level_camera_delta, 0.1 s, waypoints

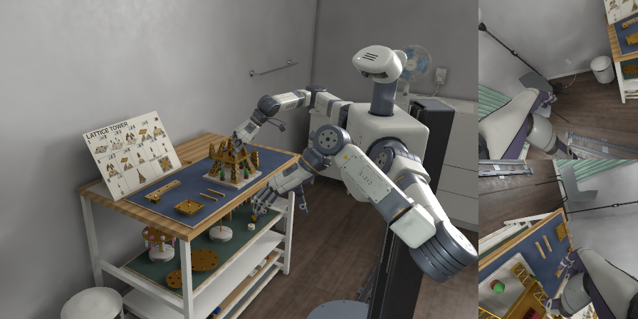R 5 617 1545, -40 80 44, -51 21 -84, 39, tips 15 9 124, 15 84 125, 7 43 74, -10 40 65, -22 39 59. L 111 507 850, 0 100 0, 100 0 2, 96, tips 15 12 123, 21 -106 124, 4 -106 125, -13 -107 122, -28 -104 102. Base. Camera 806, 0 40 92, 100 -1 0

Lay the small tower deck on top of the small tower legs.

R481518448493503490501t500500500i500501500m500500500r500500499l501500501 L500500500500500500500 B500500500
